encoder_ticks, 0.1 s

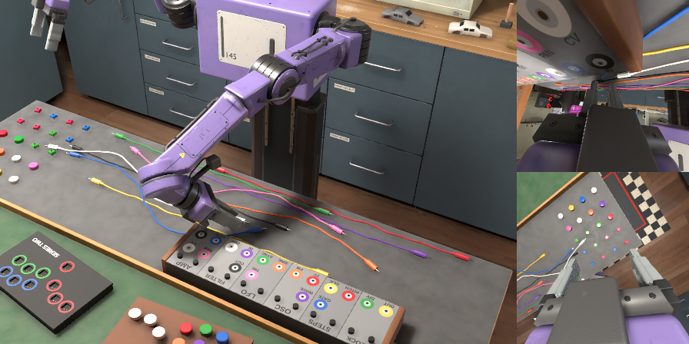R joints 65 117 139 126 66 104 -171, 354 -483 262, 39 -18 -90, -43 -90 0, 94. L joints 99 -14 9 31 27 -139 28, 539 178 57, -50 49 -72, -69 -72 0, 20. Torso joints 726. Base. Camera 1394 691 972, -70 -37 -62, -46 89 0
2790,3380,3632,3483,2801,3227,100,94,3173,1888,2146,2402,2361,465,2363,20,726,0,0,2048

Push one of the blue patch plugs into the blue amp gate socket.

2790,3379,3631,3483,2800,3226,100,94,3152,1885,2143,2383,2361,460,2366,20,726,0,0,2048
